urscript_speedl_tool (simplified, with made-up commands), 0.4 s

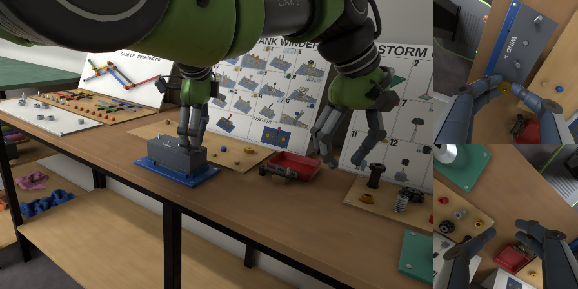R 223 193 453, 0 100 0, -99 0 -15, 31, tips 0 -25 145, 12 23 146, -12 23 146. L -33 227 572, -1 100 -1, 28 1 96, 12, tips 0 15 143, 12 -13 145, -12 -14 145. Base. Camera 302, 2 37 93, 100 -5 0

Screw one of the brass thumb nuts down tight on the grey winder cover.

right: speedl(in_tool([0.000, 0.000, 0.000, 0.00, 0.00, 0.00]), a=5)
right: rq_move(192)
right: set_thumb([0.000, 0.000, 0.000])
right: set_index([0.000, 0.000, 0.000])
right: set_middle([0.000, 0.000, 0.000])
left: speedl(in_tool([-0.003, 0.000, -0.002, -0.01, 0.00, 1.68]), a=5)
left: rq_move(255)
left: set_thumb([0.000, 0.010, 0.006])
left: set_index([0.000, -0.003, 0.001])
left: set_middle([0.000, -0.006, 0.001])
set_base([0.000, 0.000, 0.000])
